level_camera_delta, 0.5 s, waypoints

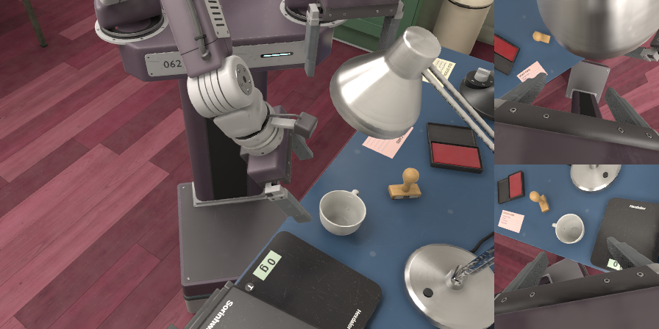R 89 574 471, 48 87 11, -10 18 -98, 110. L 161 440 621, 0 100 0, -99 0 -14, 110. Camera 746, -1 74 67, 100 1 0

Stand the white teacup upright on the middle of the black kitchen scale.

R580601532479465494500 L500500500
